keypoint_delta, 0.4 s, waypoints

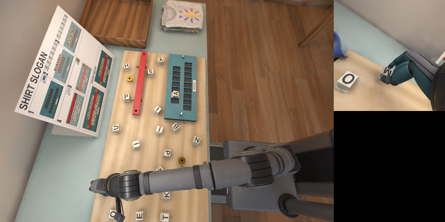R -176 687 -33, -5 98 -20, -97 0 24, 11, tips 13 23 105, 13 55 106, 6 37 59. Base. Camera 739, 6 93 37, 100 -7 0

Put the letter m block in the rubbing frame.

R540446545490499503511499498t500508498i501492498m500500496 B500500500
